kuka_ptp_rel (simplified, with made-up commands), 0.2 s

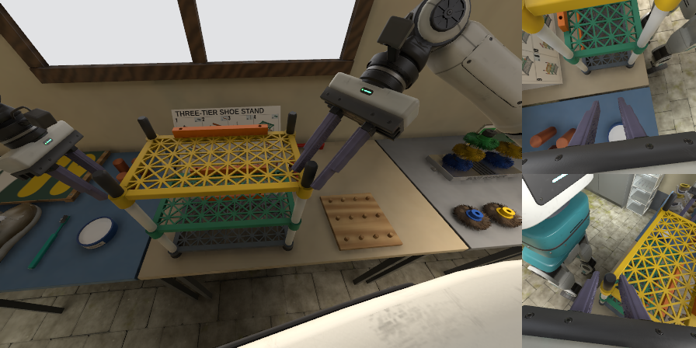R joints 76 64 -52 115 128 -92 -50, 336 -162 347, -20 61 -77, 95 32 0, 40. L joints 72 46 -53 74 86 -106 -76, 529 303 219, -5 -26 -96, -98 20 0, 38. Torso joints 394. Base. Head -15 47. Camera 147 -21 583, 66 -18 -73, -26 -97 0

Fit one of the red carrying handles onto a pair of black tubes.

R: PTP_REL {A1 3.00, A2 -1.11, A3 1.43, A4 -1.62, A5 1.77, A6 -2.37, A7 2.93}
